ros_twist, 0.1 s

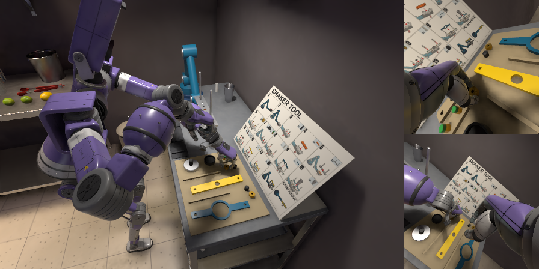R 435 -253 307, 0 0 -100, 99 17 0, 11, tips 15 29 124, 15 65 125, 6 43 74, -10 40 66. L 576 -194 30, 0 0 -100, -86 50 0, 10, tips 15 -28 124, 15 -63 125, 6 -44 68, -10 -41 59. Base. Camera 303 -792 796, 19 73 -65, 97 -25 -1

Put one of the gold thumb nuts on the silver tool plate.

right_twist: {linear: {x: 0.000, y: 0.000, z: 0.000}, angular: {x: 0.00, y: 0.00, z: 0.00}}
right_gripper: {position: 0.011}
right_thumb: {thumb_x: 0.000, thumb_y: 0.000, thumb_z: 0.000}
right_index: {index_x: 0.000, index_y: 0.000, index_z: 0.000}
right_middle: {middle_x: 0.000, middle_y: 0.000, middle_z: 0.000}
right_ring: {ring_x: 0.000, ring_y: 0.000, ring_z: 0.000}
left_twist: {linear: {x: -0.093, y: 0.087, z: 0.151}, angular: {x: -0.07, y: 0.02, z: 0.26}}
left_gripper: {position: 0.000}
left_thumb: {thumb_x: 0.000, thumb_y: 0.000, thumb_z: 0.000}
left_index: {index_x: 0.000, index_y: 0.000, index_z: 0.000}
left_middle: {middle_x: 0.000, middle_y: 0.000, middle_z: 0.000}
left_ring: {ring_x: 0.000, ring_y: 0.000, ring_z: 0.000}
cmd_vel: {linear: {x: 0.000, y: 0.000}, angular: {z: 0.00}}
